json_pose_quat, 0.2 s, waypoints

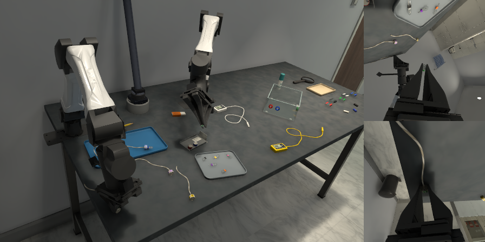R 470 -310 15, 34 9 -94, -25 97 0, 16. L 396 39 145, 74 -51 -44, 67 47 58, 8. Camera 941 -508 634, -65 54 -54, 57 81 12
{"right": {"position": [0.470, -0.310, 0.015], "rotation": [0.178, -0.125, 0.976, 0.024], "gripper": 0.016}, "left": {"position": [0.396, 0.039, 0.145], "rotation": [0.530, 0.514, 0.675, 0.024], "gripper": 0.008}}

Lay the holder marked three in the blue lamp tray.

{"right": {"position": [0.470, -0.309, 0.015], "gripper": 0.013}, "left": {"position": [0.396, 0.039, 0.144], "gripper": 0.003}}
